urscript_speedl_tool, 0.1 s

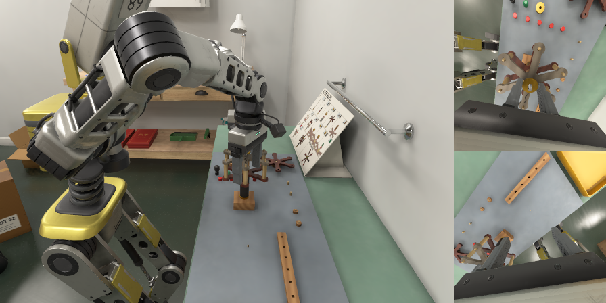R 50 370 641, 0 100 0, -54 0 -84, 85. L 58 400 833, 0 100 1, 100 0 -3, 31. Base. Camera 1386, 0 44 90, 100 0 0

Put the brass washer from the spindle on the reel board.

speedl(in_tool([0.000, 0.000, 0.000, 0.00, 0.00, 0.00]), a=5) # right
rq_move(59) # right
speedl(in_tool([0.031, 0.009, -0.090, 0.00, 0.00, 0.00]), a=5) # left
rq_move(255) # left
set_base([0.000, 0.000, 0.00])
